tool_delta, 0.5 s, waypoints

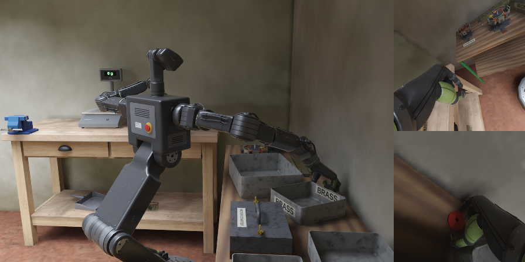R 505 548 1315, -1 100 0, 99 1 -14, 39, tips 16 9 115, 15 84 116, 6 44 74, -10 40 66, -21 39 60. L -157 340 2029, 1 100 0, -98 1 -21, 0, tips 15 -36 124, 16 -58 125, 6 -43 75, -10 -40 66, -21 -39 59. Base. Camera 562, 0 21 98, 100 2 0

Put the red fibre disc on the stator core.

R500501514500500500488t500508491i501491491m499500500r499500500l500500500 L500500500500500500501t500500500i500499501m500500500r500501500l500500500 B500500501
